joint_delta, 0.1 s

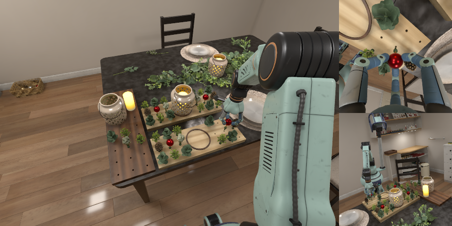R joints 29 33 95 2 46 55, 431 -261 116, -6 -3 -100, 10 -99 2, 32, tips 0 -25 146, 21 12 146, -20 12 146. Torso joints 250. Base. Head -18 48. Camera 49 186 736, 64 -21 -74, -31 -95 0

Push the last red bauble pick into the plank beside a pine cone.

R501507500503492497485t500512495i484491492m516491492 B500500500
